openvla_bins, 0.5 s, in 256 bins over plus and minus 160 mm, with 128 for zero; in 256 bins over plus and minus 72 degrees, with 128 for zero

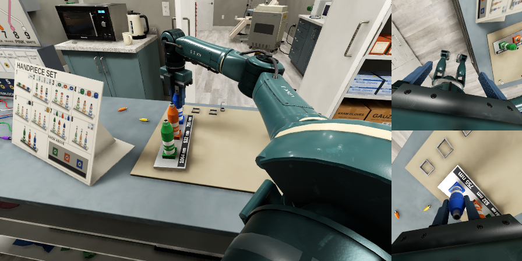R -69 -114 686, 0 79 62, 80 37 -47, 35. L -241 -37 135, 0 79 62, 68 -45 58, 110. Base. Head -47 38. Camera 456, 0 -79 -62

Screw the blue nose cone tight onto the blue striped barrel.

128 128 128 127 211 193 57 128 128 128 128 128 128 255 128 128 128 128 128
